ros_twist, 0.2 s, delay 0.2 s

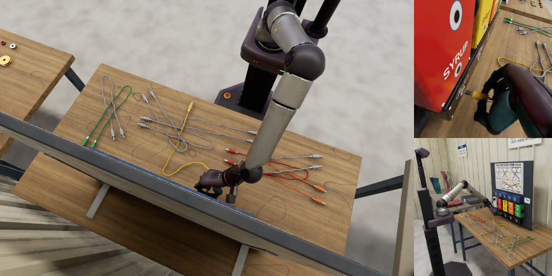R 712 -16 59, 43 -1 -90, -2 -100 0, 2, tips 18 34 106, 19 56 108, 6 45 63, -10 44 56, -22 42 51. Base. Camera 837 43 998, -34 -14 -93, -39 92 0

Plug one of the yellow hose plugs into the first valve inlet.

twist: {linear: {x: 0.000, y: 0.000, z: 0.000}, angular: {x: 0.00, y: 0.00, z: 0.00}}
gripper: {position: 0.000}
thumb: {thumb_x: -0.002, thumb_y: -0.015, thumb_z: 0.008}
index: {index_x: -0.005, index_y: 0.010, index_z: 0.010}
middle: {middle_x: 0.000, middle_y: 0.000, middle_z: 0.000}
ring: {ring_x: 0.000, ring_y: 0.000, ring_z: 0.000}
little: {little_x: 0.000, little_y: 0.000, little_z: 0.000}
cmd_vel: {linear: {x: 0.000, y: 0.000}, angular: {z: 0.00}}
